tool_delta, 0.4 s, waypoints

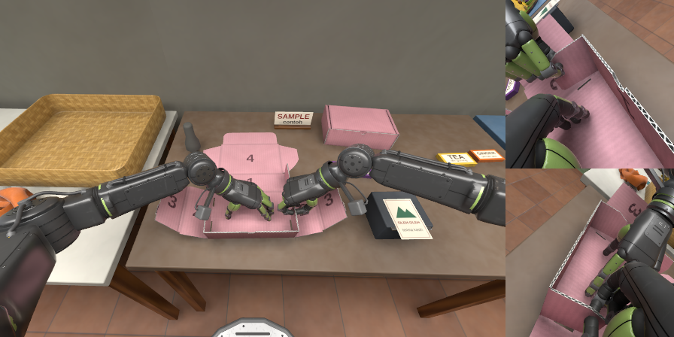R 113 541 311, -1 100 -1, -100 -1 1, 0, tips 17 42 105, 19 56 107, 7 45 63, -10 43 56, -22 42 50. L -13 579 325, 2 100 1, -100 2 2, 96, tips 16 10 123, 21 -106 124, 5 -108 125, -13 -107 121, -28 -105 102. Base. Head 0 49. Camera 594, 0 75 66, 100 0 0

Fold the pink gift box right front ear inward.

R494499512501500500501t502514492i503486491m500499501r500499500l500500500 L504504509498501500491t500497500i500500500m501505502r500500500l500500500 B500500500
